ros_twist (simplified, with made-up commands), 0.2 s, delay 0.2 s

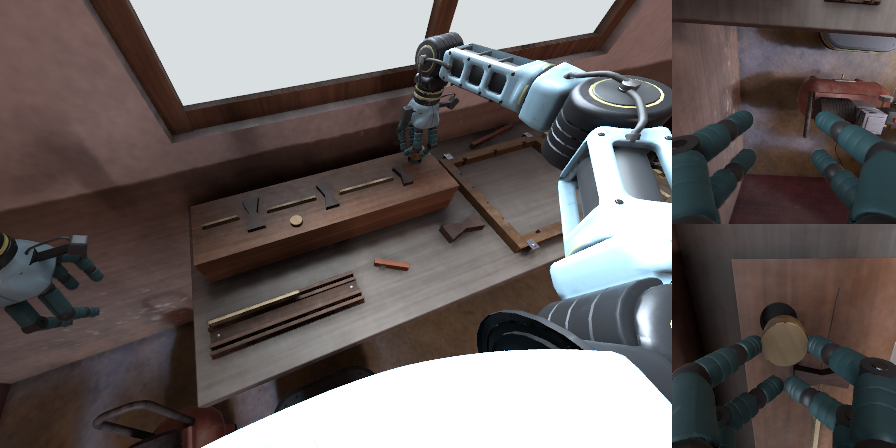R 573 -404 137, -1 0 -100, -100 -1 1, 32, tips 19 -23 130, 19 25 131, -19 7 126, -19 -8 127. L 402 321 161, 0 0 -100, -100 -6 0, 49, tips 19 33 131, 19 -32 131, -19 -32 131, -19 32 131. Base. Head -20 54. Camera 123 -25 570, 54 -20 -81, -34 -94 0

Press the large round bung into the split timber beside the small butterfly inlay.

right_twist: {linear: {x: 0.000, y: 0.000, z: 0.000}, angular: {x: 0.00, y: 0.00, z: 0.00}}
right_gripper: {position: 0.017}
right_thumb: {thumb_x: 0.000, thumb_y: 0.000, thumb_z: 0.000}
right_index: {index_x: 0.000, index_y: 0.000, index_z: 0.000}
right_middle: {middle_x: 0.000, middle_y: 0.000, middle_z: 0.000}
right_ring: {ring_x: 0.000, ring_y: 0.000, ring_z: 0.000}
left_twist: {linear: {x: -0.002, y: 0.000, z: 0.001}, angular: {x: 0.00, y: 0.00, z: 0.00}}
left_gripper: {position: 0.049}
left_thumb: {thumb_x: 0.000, thumb_y: 0.000, thumb_z: 0.000}
left_index: {index_x: 0.000, index_y: 0.000, index_z: 0.000}
left_middle: {middle_x: 0.000, middle_y: 0.000, middle_z: 0.000}
left_ring: {ring_x: 0.000, ring_y: 0.000, ring_z: 0.000}
cmd_vel: {linear: {x: 0.000, y: 0.000}, angular: {z: 0.00}}
head: {pan: 0.00, tilt: 0.00}
